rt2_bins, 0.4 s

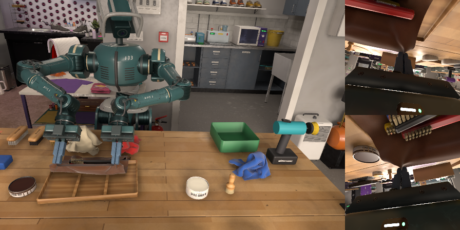R 681 -110 104, 73 -1 -69, 1 100 -1, 2. L 682 85 109, 74 0 -68, 1 100 1, 2. Base. Camera 1351 229 604, -90 5 -43, 3 100 6

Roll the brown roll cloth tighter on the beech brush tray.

0 113 128 132 128 115 127 255 111 128 132 126 117 127 255 128 128 128
